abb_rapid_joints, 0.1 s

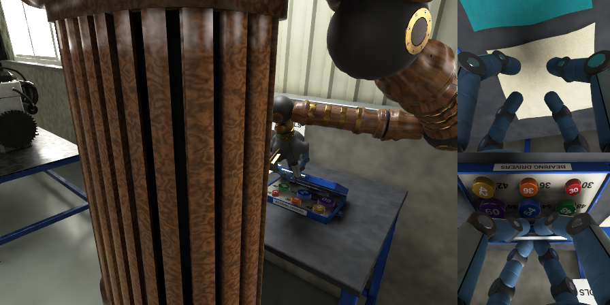R joints 18 65 -107 131 33 -104 63, 467 75 157, 47 3 -88, 58 74 34, 12, tips 0 -21 178, 18 -4 177, -1 10 180, -12 1 179. L joints 79 62 -91 116 64 -100 -20, 560 421 157, 0 0 -100, -58 82 0, 53, tips 0 36 179, 36 0 179, 0 -36 179, -36 0 179. Torso joints 419. Base. Camera -367 -381 579, 69 64 -36, 68 -73 1
T_ROB_R: MoveAbsJ [17.8,65.2,-107.2,130.7,33.1,-103.6,63.0], vmax, fine, tool0;
T_ROB_R: g_MoveTo 11.6;
T_ROB_R: Set_thumb [0.0,-20.8,178.0];
T_ROB_R: Set_index [17.7,-3.8,176.8];
T_ROB_R: Set_middle [-1.1,10.4,180.1];
T_ROB_R: Set_ring [-12.0,0.6,179.2];
T_ROB_L: MoveAbsJ [79.0,61.9,-91.4,115.6,63.6,-100.3,-20.2], vmax, fine, tool0;
T_ROB_L: g_MoveTo 52.6;
T_ROB_L: Set_thumb [0.0,36.3,178.9];
T_ROB_L: Set_index [36.1,0.0,178.7];
T_ROB_L: Set_middle [-0.2,-35.9,178.6];
T_ROB_L: Set_ring [-35.8,-0.2,179.2];
Set_torso [419.3];
Set_base [0.0,0.0,0.0];

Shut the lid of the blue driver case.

T_ROB_R: MoveAbsJ [17.0,63.8,-111.0,130.8,29.3,-103.9,65.4], vmax, fine, tool0;
T_ROB_R: g_MoveTo 0.0;
T_ROB_R: Set_thumb [0.0,-13.2,173.8];
T_ROB_R: Set_index [8.4,0.7,171.7];
T_ROB_R: Set_middle [-0.3,-7.0,169.7];
T_ROB_R: Set_ring [4.4,0.1,169.3];
T_ROB_L: MoveAbsJ [79.0,61.9,-91.4,115.7,63.6,-100.4,-20.2], vmax, fine, tool0;
T_ROB_L: g_MoveTo 52.2;
T_ROB_L: Set_thumb [0.0,36.0,178.8];
T_ROB_L: Set_index [36.6,-0.4,178.5];
T_ROB_L: Set_middle [-0.3,-35.7,178.5];
T_ROB_L: Set_ring [-36.5,-0.6,179.2];
Set_base [0.1,0.0,0.0];
